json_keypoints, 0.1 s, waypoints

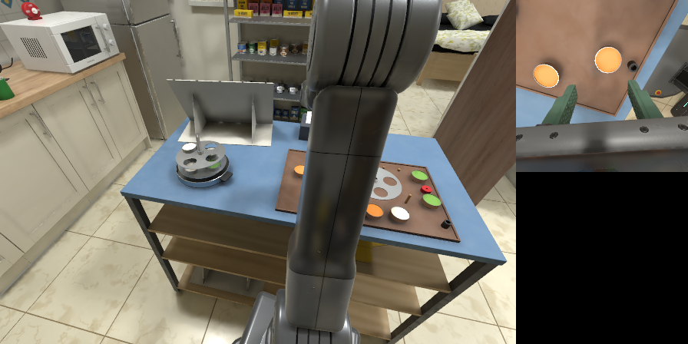R 510 51 145, 0 0 -100, -83 -56 -1, 66. Base. Camera -91 32 616, 70 28 -66, 37 -93 0
{"arm": {"points": [509.5, 50.7, 265.1, 545.4, 75.4, 145.3, 474.3, 27.1, 144.9]}, "base": [0.0, 0.0, 0.000]}

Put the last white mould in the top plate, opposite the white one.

{"arm": {"points": [512.0, -72.4, 231.3, 547.8, -47.9, 111.5, 476.7, -96.1, 111.1]}, "base": [0.2, -0.5, 0.001]}
